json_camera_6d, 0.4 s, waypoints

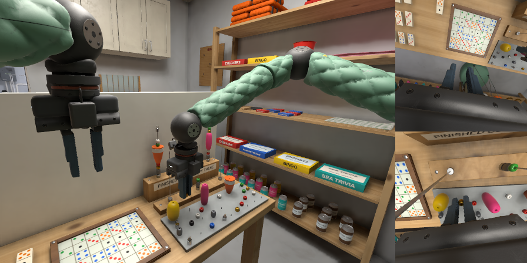R -38 190 579, -3 97 25, 67 -17 73, 12. L -193 60 325, -3 97 25, 77 -14 62, 24. Camera 401, 3 -97 -25
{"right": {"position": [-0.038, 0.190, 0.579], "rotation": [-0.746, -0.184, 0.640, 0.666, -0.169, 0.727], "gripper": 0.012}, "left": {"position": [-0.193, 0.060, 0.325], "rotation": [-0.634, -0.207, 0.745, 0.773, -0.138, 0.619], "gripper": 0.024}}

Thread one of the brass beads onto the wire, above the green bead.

{"right": {"position": [-0.026, 0.092, 0.582], "rotation": [-0.697, -0.197, 0.690, 0.717, -0.156, 0.680], "gripper": 0.000}, "left": {"position": [-0.193, 0.061, 0.324], "rotation": [-0.633, -0.207, 0.746, 0.773, -0.137, 0.619], "gripper": 0.024}}
